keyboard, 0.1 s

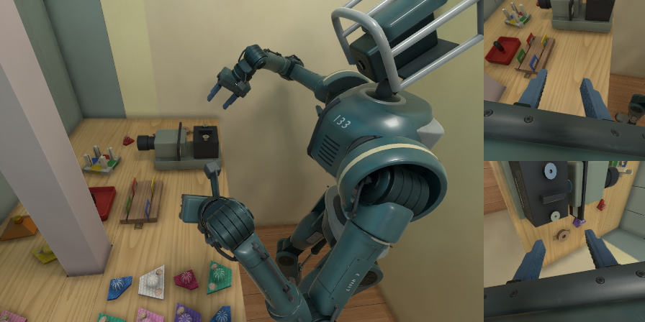R -60 382 869, -58 81 10, -79 -53 -30, 60. L -71 432 417, -37 54 76, 93 28 25, 50. Base. Camera 1547, 4 60 80, 100 -7 0

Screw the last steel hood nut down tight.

esc
